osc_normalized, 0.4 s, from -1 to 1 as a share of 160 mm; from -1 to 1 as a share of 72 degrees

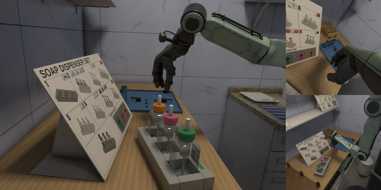R 507 41 164, -1 1 -100, 72 -69 -1, 34, tips 20 30 149, 31 83 150, 8 83 150, -13 48 79. Base. Camera 295 766 341, 36 -89 -28, -92 -39 4

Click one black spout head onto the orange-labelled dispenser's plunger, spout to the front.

[0.128, -0.546, -0.168, 0.000, 0.001, -0.020, 0.41, 0.000, 0.000, 0.000, 0.000, 0.000, 0.000, 0.000, 0.000, 0.000, 0.000, 0.002, 0.006, 0.000, 0.000, 0.000]
